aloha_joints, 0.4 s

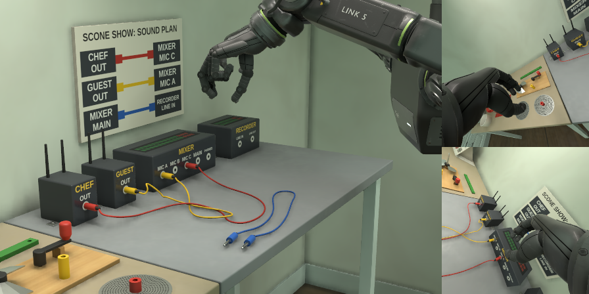R joints 135 71 -114 122 79 -65 48, 497 -267 325, 15 2 -99, 98 11 15, 25, tips 13 21 104, 20 58 105, 6 59 105, -8 33 55, -18 33 50. L joints 142 77 -117 115 87 -65 30, 498 320 356, 17 -3 -98, -97 17 -18, 25, tips 13 -20 104, 20 -58 105, 6 -58 105, -8 -34 55, -18 -32 50. Torso joints 754. Base. Camera 455 1381 533, 5 -97 -25, -100 -5 -1
[2.470, 1.341, -2.040, 2.002, 1.525, -1.133, 0.529, 0.31, 0.013, -0.020, 0.104, 0.020, -0.058, 0.105, 0.006, -0.058, 0.105, -0.008, -0.034, 0.055, -0.018, -0.032, 0.050, 2.348, 1.244, -1.993, 2.128, 1.372, -1.138, 0.830, 0.31, 0.013, 0.021, 0.104, 0.020, 0.058, 0.105, 0.006, 0.059, 0.105, -0.008, 0.033, 0.055, -0.018, 0.033, 0.050, 0.754, 0.000, 0.000, 0.000]

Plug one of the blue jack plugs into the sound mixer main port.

[2.471, 1.341, -2.039, 2.002, 1.526, -1.134, 0.528, 0.32, 0.013, -0.020, 0.104, 0.020, -0.058, 0.105, 0.006, -0.058, 0.105, -0.008, -0.034, 0.054, -0.018, -0.032, 0.049, 2.187, 0.880, -2.037, 2.240, 1.119, -1.192, 1.483, 0.32, 0.013, 0.021, 0.104, 0.020, 0.058, 0.105, 0.006, 0.058, 0.105, -0.009, 0.034, 0.055, -0.018, 0.033, 0.050, 0.753, 0.000, 0.000, 0.000]
